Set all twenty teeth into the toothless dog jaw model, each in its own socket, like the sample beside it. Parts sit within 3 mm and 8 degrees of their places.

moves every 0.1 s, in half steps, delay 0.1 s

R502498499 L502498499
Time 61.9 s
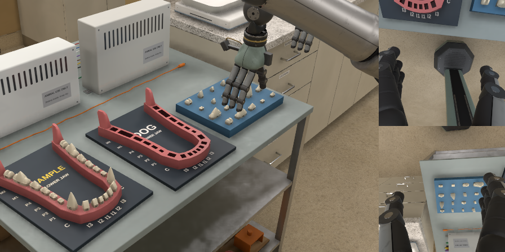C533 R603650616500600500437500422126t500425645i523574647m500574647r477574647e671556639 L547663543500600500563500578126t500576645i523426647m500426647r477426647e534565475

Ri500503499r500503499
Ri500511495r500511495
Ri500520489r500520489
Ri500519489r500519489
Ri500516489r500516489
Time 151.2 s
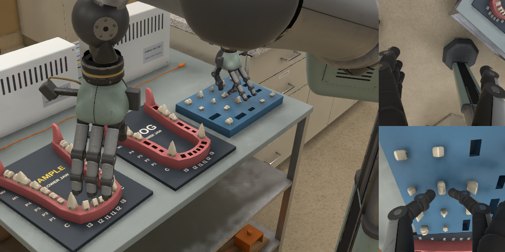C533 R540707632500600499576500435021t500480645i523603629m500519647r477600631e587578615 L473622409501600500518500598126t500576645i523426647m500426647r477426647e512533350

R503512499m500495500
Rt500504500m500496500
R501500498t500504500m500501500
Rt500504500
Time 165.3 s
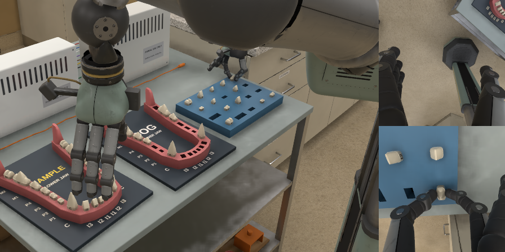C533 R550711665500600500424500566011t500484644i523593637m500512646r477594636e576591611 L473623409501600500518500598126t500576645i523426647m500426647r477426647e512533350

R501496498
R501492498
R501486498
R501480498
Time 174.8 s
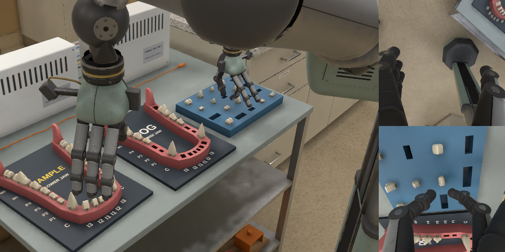C533 R541700610500600500575500434019t500481645i523603629m500518646r477602629e591572616 L473622409501600500518500598126t500576645i523426647m500426647r477426647e512533350

hold
hold
hold
hold
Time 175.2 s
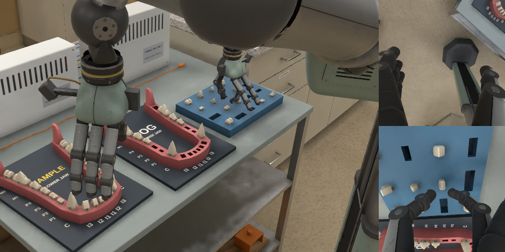C533 R541703610500600500576500435019t500481645i523603629m500518646r477602629e590574616 L473623409501600500518500598126t500576645i523426647m500426647r477426647e512533350

R503512499
R503524499
R501530498
R501528498t500501500m500499500
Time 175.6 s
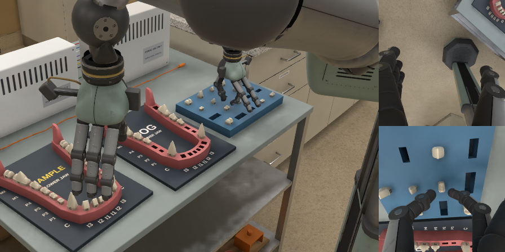C533 R541705610500600500576500435019t500481645i523603629m500518646r477602629e589575616 L473623409501600500518500598126t500576645i523426647m500426647r477426647e512533350

R503522499t500504500m500495500
R501512498
R503504499t500504500m500495500
Rt500504500m500495500
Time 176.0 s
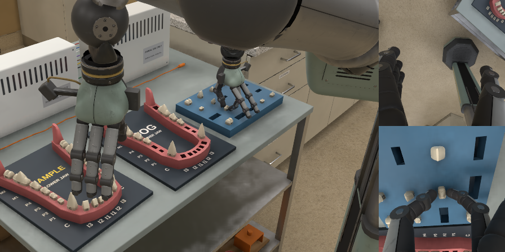C533 R541710610500600500576500435015t500483645i523603629m500515647r477602629e586578615 L473623409501600500518500598126t500576645i523426647m500426647r477426647e512533350

Rt500504500m500499500
Rt500501500i500498502m500497499r500499502
Ri500496504r500497503
Rr500494505
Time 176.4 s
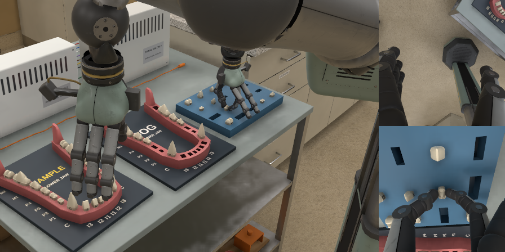C533 R541710610500600500576500435010t500485645i523603629m500513647r477603629e587578615 L473623409501600500518500598126t500576645i523426647m500426647r477426647e512533350

Rr500497503
hold
hold
hold
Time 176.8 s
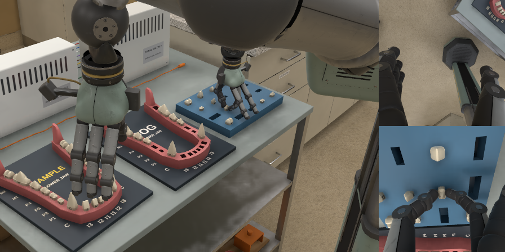C533 R541710610500600500576500435010t500485645i523599633m500513647r477596635e587578615 L473623409501600500518500598126t500576645i523426647m500426647r477426647e512533350

hold
hold
hold
R501498498
R503494499
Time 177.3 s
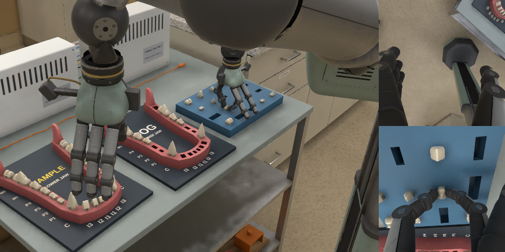C533 R541710610500600500576500435010t500485645i523599633m500513647r477598634e587578615 L473623409501600500518500598126t500576645i523426647m500426647r477426647e512533350

R503486499
R503480499t500502499m500496499r500501499
R501476498
R498472495
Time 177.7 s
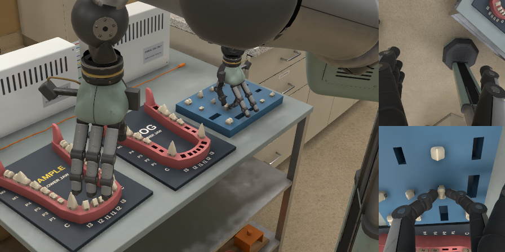C533 R541708610500600500576500435010t500485645i523599633m500512647r477597634e588577615 L473623409501600500518500598126t500576645i523426647m500426647r477426647e512533350

R492454488500506500500
R484440479500514500500
R471440464502524501500
R462452454502532501500
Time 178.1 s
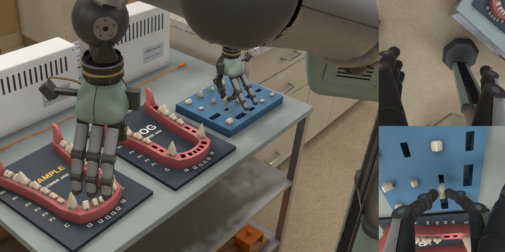C533 R540701609500600500574500432010t500485645i523599633m500512647r477596635e591573616 L473622409501600500518500598126t500576645i523426647m500426647r477426647e512533350

R454470446500536500500
R452486446500536500500e453518500
R455496445502536501500e449520498
R452498446502538501500
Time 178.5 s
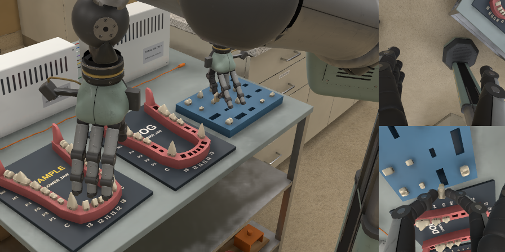C533 R530692597500600501553501415010t500485645i523599633m500512647r477596635e585574616 L473623409501600500518500598126t500576645i523426647m500426647r477426647e512533350

R455500445502538501500
R452500446502538501500
R453498444502538501500
R455498445502536501500
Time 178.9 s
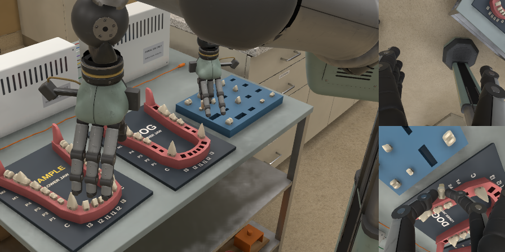C533 R519692585500600502527502404010t500485645i523599633m500512647r477596635e574580614 L473623409501600500518500598126t500576645i523426647m500426647r477426647e512533350

R454498446502536501500
R454500446502538501500
R455500445502538501500
R455498445502538501500
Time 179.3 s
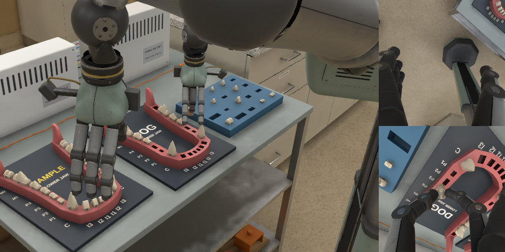C533 R510692575500600503503503400010t500485645i523599633m500512647r477596635e561586610 L473623409501600500518500598126t500576645i523426647m500426647r477426647e512533350

R454498446500538500500
R452498446500538500500
R453498444502538501500e431514461
R455500445503536499500e426500459
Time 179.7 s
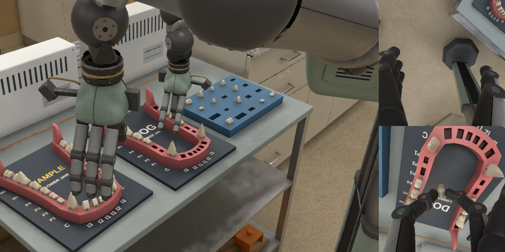C533 R498692562501600503471504405010t500485645i523599633m500512647r477596635e549592603 L473623409501600500518500598126t500576645i523426647m500426647r477426647e512533350

R455506449503536499500e426490457
R455512449502536501500e435500452
R462524458502530501500e453516455
R473534469500524500500e466526460
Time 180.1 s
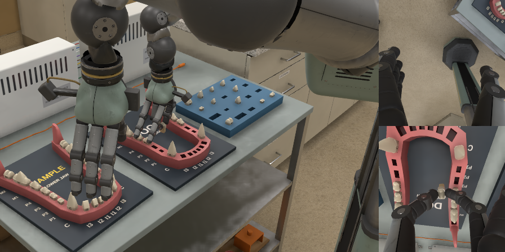C533 R488694550503600504446505416010t500485645i523599633m500512647r477596635e533592594 L473623409501600500518500598126t500576645i523426647m500426647r477426647e512533350

R487532482500514500500
R496520492
R501508498499502502500
hold
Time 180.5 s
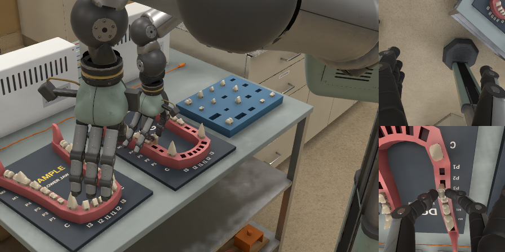C533 R484700545504600504436506423010t500485645i523599633m500512647r477596635e529596588 L473623409501600500518500598126t500576645i523426647m500426647r477426647e512533350

hold
hold
R502502501
R504504501499500502500
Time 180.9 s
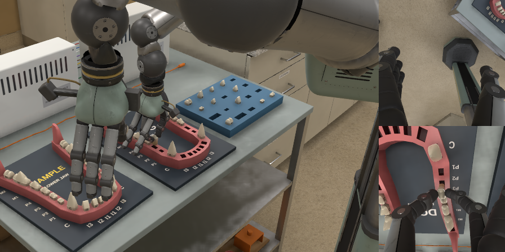C533 R484700545503600504436505423010t500485645i523599633m500512647r477596635e529596588 L473623409501600500518500598126t500576645i523426647m500426647r477426647e512533350

R504504501499500504500
R504504501
R504506501
R502508501
